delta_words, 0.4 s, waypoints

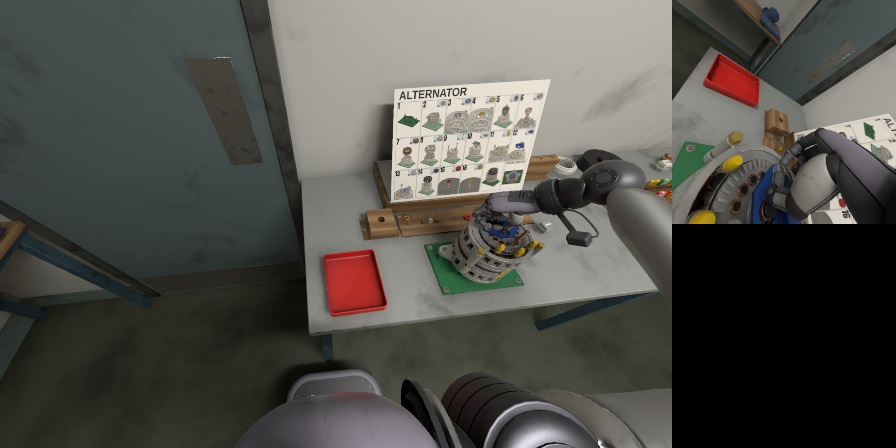R 337 447 311, 0 100 0, -86 0 52, 3, tips 15 27 90, 15 49 91, 5 37 60, -8 34 53. Base. Head -6 54. Camera 613, 0 81 58, 100 0 0

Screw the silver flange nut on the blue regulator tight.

R down 1 near 1 cw 33 close 3t501507497i501493496m500500495r500500498 B500500500
